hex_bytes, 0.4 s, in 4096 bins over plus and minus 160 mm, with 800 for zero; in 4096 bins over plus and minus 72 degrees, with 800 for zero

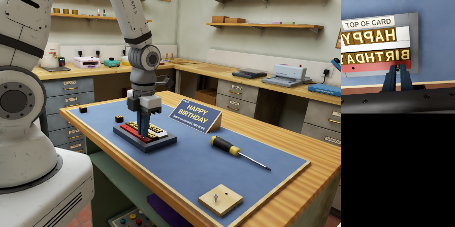R -70 299 668, -1 100 3, 66 3 -75, 8. Base. Camera 360, 2 33 94, 100 -5 0

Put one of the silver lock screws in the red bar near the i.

806800858800800800CA4800800800
